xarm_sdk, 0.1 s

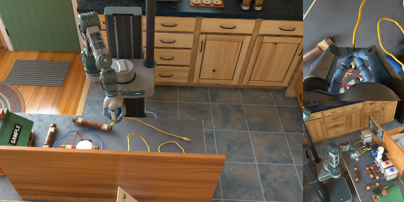R 414 -9 142, 22 10 -97, 97 -2 22, 7, tips 0 -11 158, 9 0 158, 0 15 154, -17 0 155. Base. Camera 1458 169 1401, -68 0 -73, -1 100 1
arm.set_servo_cartesian([413.7, -8.8, 142.2, 167.2, -6.1, 90.0])
arm.set_gripper_position(38)
arm.move_thumb(0.0, -11.4, 158.0)
arm.move_index(9.4, 0.0, 157.8)
arm.move_middle(0.0, 14.8, 154.4)
arm.move_ring(-16.7, 0.0, 154.8)
base.move(0.0, 0.0, 0.0)

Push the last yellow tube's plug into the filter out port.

arm.set_servo_cartesian([414.4, -7.6, 155.2, 165.9, -3.9, 99.6])
arm.set_gripper_position(0)
arm.move_thumb(0.0, 20.2, 135.4)
arm.move_index(-32.1, 0.0, 120.7)
arm.move_middle(0.0, -18.6, 127.9)
arm.move_ring(18.8, 0.0, 127.4)
